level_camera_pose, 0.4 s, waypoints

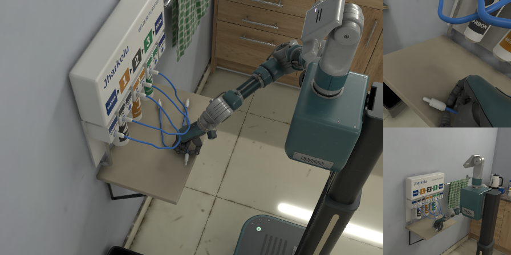R -8 1437 966, -2 97 -25, -100 0 9, 5, tips 18 33 105, 18 61 107, 6 44 73, -10 40 65, -21 39 59. Camera 1436, 1 80 60, 100 -1 0
R498859492498597475400500509005t500500500i500500500m500500500r500500500l500500500

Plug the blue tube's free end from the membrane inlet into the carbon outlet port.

R498860492498597475400500509001t501512495i502486495m500500498r500500499l500500499
